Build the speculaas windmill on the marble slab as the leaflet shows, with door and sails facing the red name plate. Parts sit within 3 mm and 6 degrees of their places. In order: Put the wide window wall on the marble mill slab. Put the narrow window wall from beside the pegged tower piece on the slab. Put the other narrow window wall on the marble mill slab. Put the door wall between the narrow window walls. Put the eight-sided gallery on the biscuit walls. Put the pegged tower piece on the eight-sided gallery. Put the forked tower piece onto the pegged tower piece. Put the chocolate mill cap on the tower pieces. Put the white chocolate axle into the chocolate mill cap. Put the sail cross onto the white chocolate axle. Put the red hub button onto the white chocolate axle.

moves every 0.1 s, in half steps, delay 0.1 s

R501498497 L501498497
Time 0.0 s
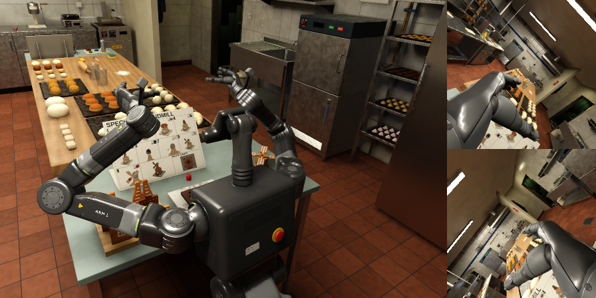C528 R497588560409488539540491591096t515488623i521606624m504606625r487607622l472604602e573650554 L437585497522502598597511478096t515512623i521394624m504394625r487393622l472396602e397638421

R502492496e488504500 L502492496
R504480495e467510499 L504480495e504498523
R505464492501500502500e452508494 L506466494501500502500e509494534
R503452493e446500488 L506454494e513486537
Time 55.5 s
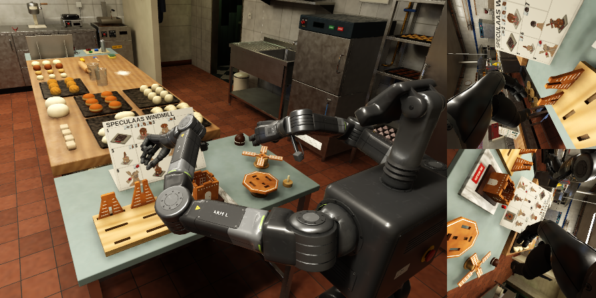C528 R546631502511559580401517501038t515520624i524573625m507573625r490540566l479539560e628619502 L442647479442573464553501415023t515472624i523434626m507434626r490460566l479461559e480631400

L504496500
hold
hold
hold
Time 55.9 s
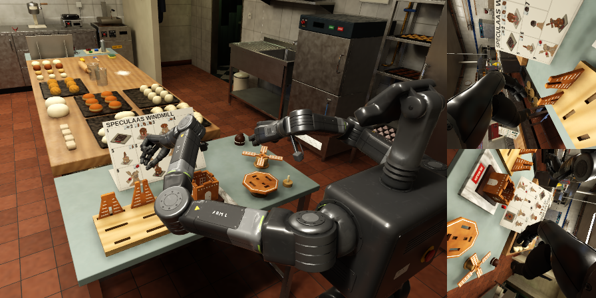C528 R546631502511559580401517501038t515520624i524573625m507573625r490540566l479539560e628619502 L442647479442573464553501415023t515472624i523434626m507434626r490460566l479461559e480631400

R504508495502496492500
R508522493507490484500
R512542488511486475500
R512558486512482469500
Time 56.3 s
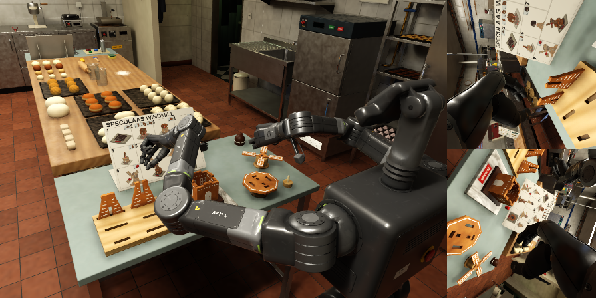C528 R546633501511557582402522498038t515520624i524573625m507573625r490540566l479539560e627619502 L442647479442573464553501415023t515472624i523434626m507434626r490460566l479461559e480631400

R513564483512480465500
R513562483512480465500
R513558483512480465500
R513558483512480465500
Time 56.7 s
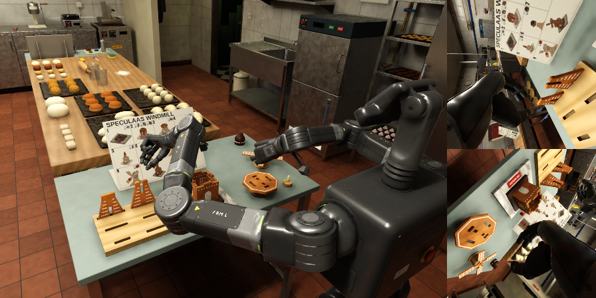C528 R548646498512546588412546488038t515520624i524573625m507573625r490540566l479539560e627622501 L442647479442573464553501415023t515472624i523434626m507434626r490460566l479461559e480631400

R513556483513480464500
R514554485513480464500
R512550486513480467500
R512550486513482467500
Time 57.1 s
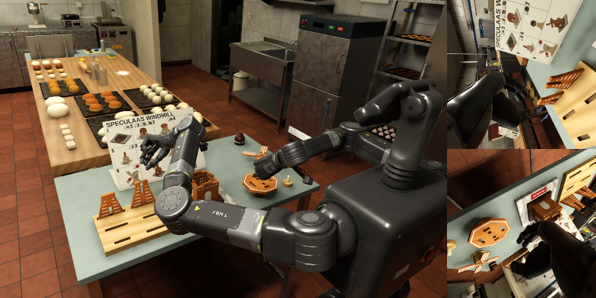C528 R550657496509535593428567482038t515520624i524573625m507573625r490540566l479539560e624623501 L442647479442573464553501415023t515472624i523434626m507434626r490460566l479461559e480631400

R513550487513482467500
R513552487512480465500
R513552487512480465500
R515552486512480465500
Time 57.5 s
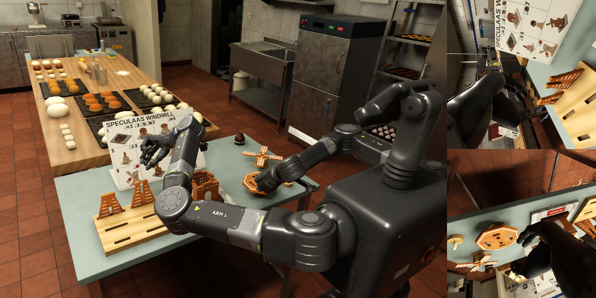C528 R552667493503525597448583480038t515520624i524573625m507573625r490540566l479539560e620625499 L442647479442573464553501415023t515472624i523434626m507434626r490460566l479461559e480631400

R516554488512480465500e478504490
R516556488512480465500
R515556491513482467500
R516560492513482467500
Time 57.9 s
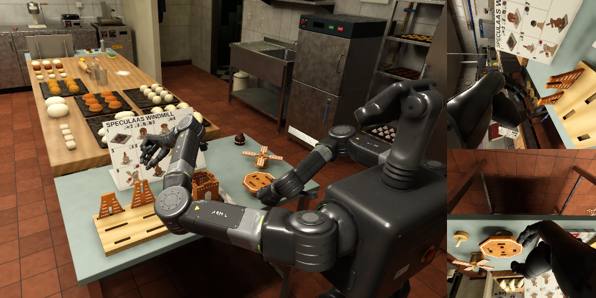C528 R554676491497518598469593482038t515520624i524573625m507573625r490540566l479539560e616626497 L442647479442573464553501415023t515472624i523434626m507434626r490460566l479461559e480631400

R515564498513482467500
R513562506511482468500
R510548517508484474500
R506530525506488482500
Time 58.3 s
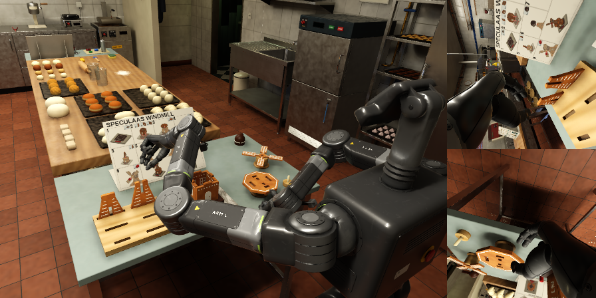C528 R556690491486511598495599489038t515520624i524573625m507573625r490540566l479539560e612630495 L442647479442573464553501415023t515472624i523434626m507434626r490460566l479461559e480631400

R504512519
R502502508501498497500
R503498501
hold
hold
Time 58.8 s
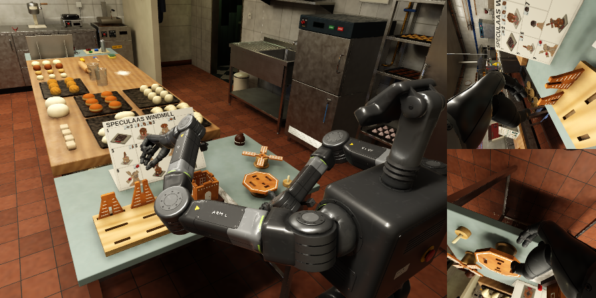C528 R556693495483510598502600490038t515520624i524573625m507573625r490540566l479539560e612631495 L442647479442573464553501415023t515472624i523434626m507434626r490460566l479461559e480631400

R499498517t500505500i500496500m500495500
R497498534500502500500
R495496543t500505500i500496500m500495500
R496498540t500504500i500496500m500495500
R496498533t500504500i500496500m500495500
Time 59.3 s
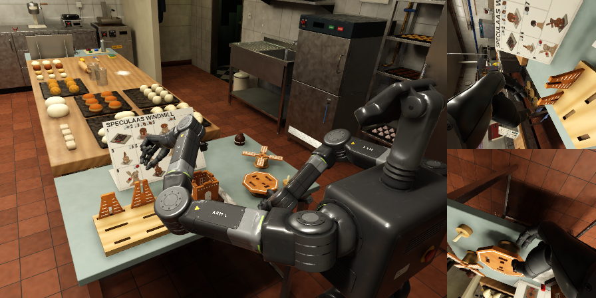C528 R555692500484510598502600490029t515525624i524569625m506568625r490540566l479539560e614630496 L442647479442573464553501415023t515472624i523434626m507434626r490460566l479461559e480631400

R498498524t500504500i500496500m500495500
Rt500504500i500496500m500495500
Rt500504500i500496500m500495500
Rt499504500i500496500m500495500
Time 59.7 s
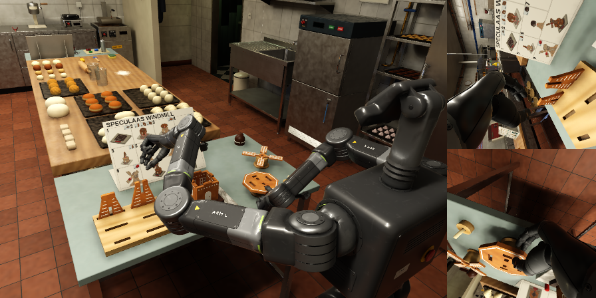C528 R554693505484510598502600490019t516529624i524565625m506563625r490540566l479539560e615629497 L442647479442573464553501415023t515472624i523434626m507434626r490460566l479461559e480631400

Rt499504500i500495500m500495500
Rt500504500i500495500m500495500
Rt500505500i500495500m500495500
Rt500499500i500495500m500497500
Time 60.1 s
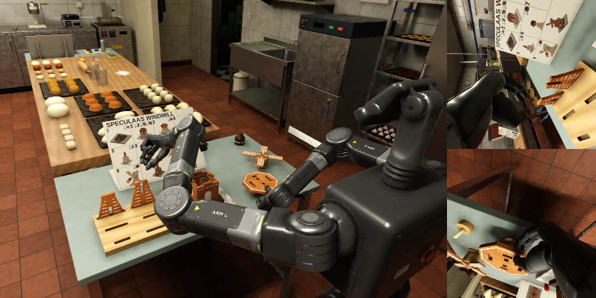C528 R554692505484510598502600490010t515533625i524559625m507557625r490540566l479539560e615629497 L442647479442573464553501415023t515472624i523434626m507434626r490460566l479461559e480631400

Ri500495500m500500499
R503498501t500502499i500498500m500498499
Rt501511497i499499499m499496498r500500499l500500499
Rt502518495i498496498m499492497r500500497l500500498
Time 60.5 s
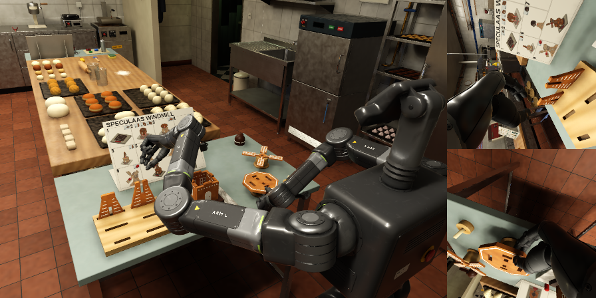C528 R554693505484510598502600490008t515532625i524555626m507556625r490540566l479539560e615629497 L442647479442573464553501415023t515472624i523434626m507434626r490460566l479461559e480631400

Rt502521493i498493497m499491496l500500497
Rt502519494m499490496r500500497
R502486499i499492497m499490495r500500497l501500497
R502466499r500500497
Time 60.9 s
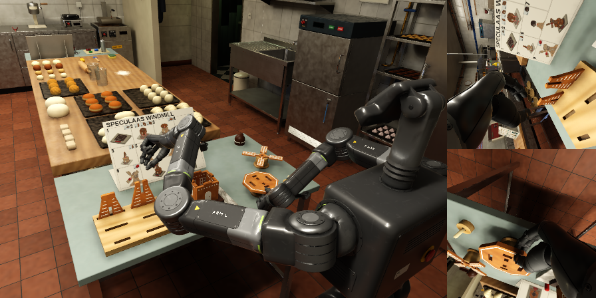C528 R554692505484510598502600490005t515535624i523556625m506555626r490540564l479539557e616629497 L442647479442573464553501415023t515472624i523434626m507434626r490460566l479461559e480631400

R501448502501494502500r500500497l501501498
R499440510502482503500r500500497l500500498
R491440517503472505500
R484442519504464507500t501519493m500492497r500501497l500500498
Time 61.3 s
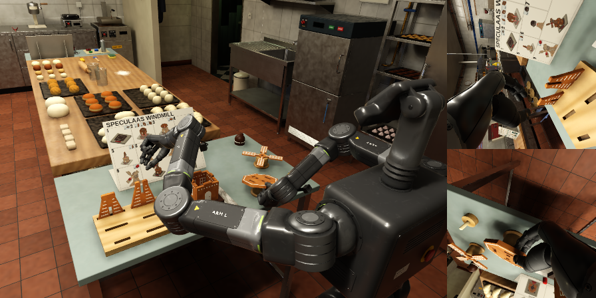C528 R554685505479510597501600491005t515534625i524555625m505554625r490540560l479540554e618624499 L441647479442573464553501415023t515472624i523434626m507434626r490460566l479461559e480631400

R475452517507460508500
R470458516507458508500e539462511
R468464512507458508500r499501499l500501499e538466510
R467468511505458509500
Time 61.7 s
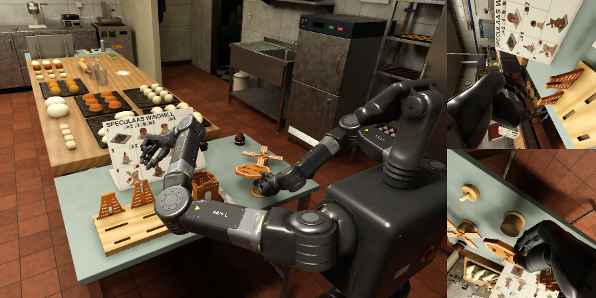C528 R548675509455505589499600494005t515534625i524555625m506554625r491541557l479540552e627616502 L442647479442573464553501415023t515472624i523434626m507434626r490460566l479461559e480631400

R467472508505458509500
R465474507505458509500i498494497r500501499l500501499
R465476507507458508500
R464480506507458508500
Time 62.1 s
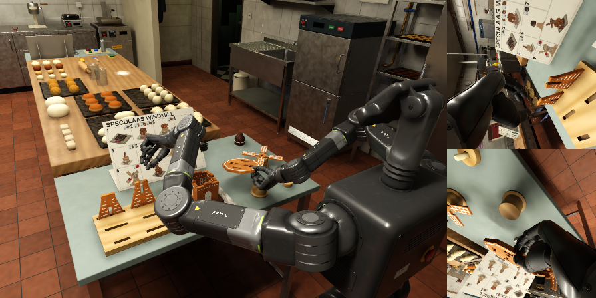C528 R540669510432499573495600496005t515534625i524555625m506554625r490541557l478541552e634611503 L442647479442573464553501415023t515472624i523434626m507434626r490460566l479461559e480631400

R464482503506458506500
R462484502504458507500
R462484502505460509500
R459486501505458509500
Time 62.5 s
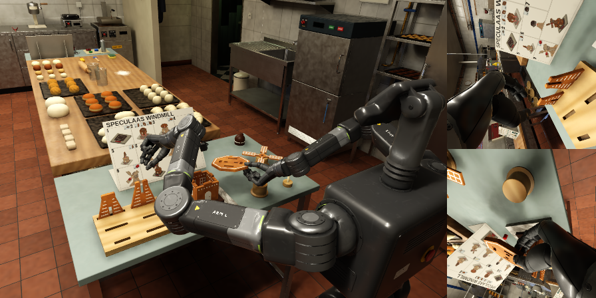C528 R532666510414493551491600498005t515534625i523555624m506554625r490542556l478541551e639609504 L442647479442573464553501415023t515472624i523434626m507434626r490460566l479461559e480631400

R458488500505458509500
R455490499505458509500t500519493i499494498r500501500
R451494497505458509500
R449496496507458508500
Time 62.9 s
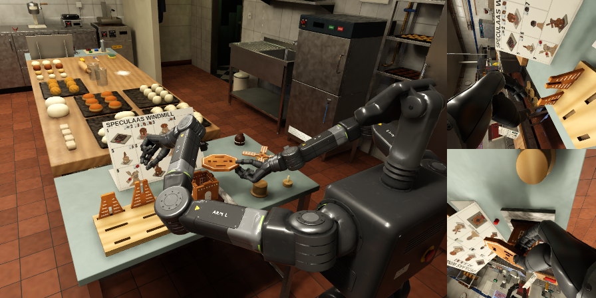C528 R522663510404487525486599498005t515534625i523555624m506554625r490542556l478541551e639610504 L442647479442573464553501415023t515472624i523434626m507434626r490460566l479461559e480631400

R448502494506460506500
R445510494504460507500
R454520493504466507500
R471524494503474505500
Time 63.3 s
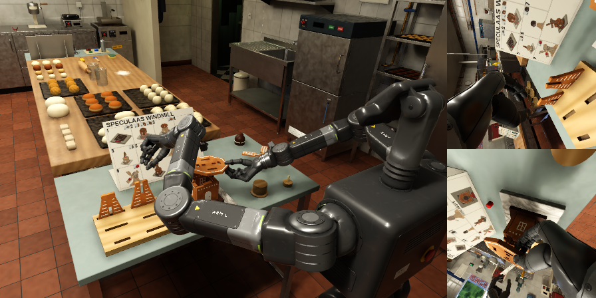C528 R511664508402482497482598497005t515535625i523555625m506554625r490543556l478541551e632613503 L442647479442573464553501415023t515472624i523434626m507434626r490460566l479461559e480631400

R488520496502484503500
R497510499
R502502499
Rt499519493m500492496
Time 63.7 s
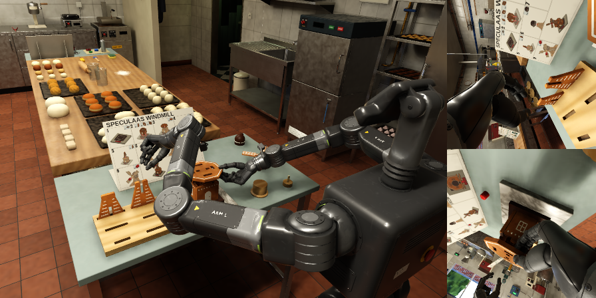C528 R507668507403480485480598496005t515535625i523555625m506554625r490543556l478541551e628619502 L441647479442573464553501415023t515472624i523434626m507434626r490460566l479461559e480631400

hold
hold
hold
R502496499
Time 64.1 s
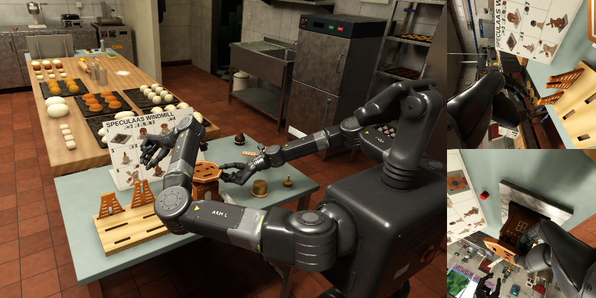C528 R507668507403480485480598497005t515535625i523555625m507554625r490543556l478541551e628619502 L442647479442573464553501415023t515472624i523434626m507434626r490460566l479461559e480631400

hold
hold
R502496499
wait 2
R502506499503498501500t499519493i499495499
R502514499507496500500
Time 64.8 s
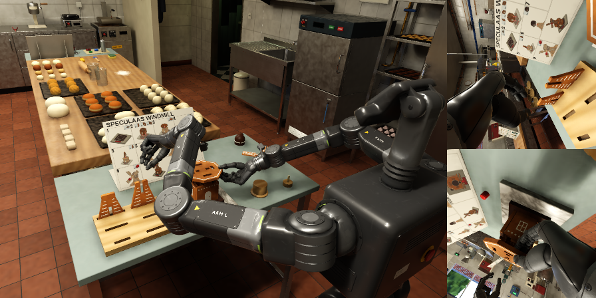C528 R507668507403480485480598497005t515535625i523555625m507554625r490543556l478541551e628619502 L442647479442573464553501415023t515472624i523434626m507434626r490460566l479461559e480631400

R500518500507496500500
R500512500504496500500
R502508499
R503506498
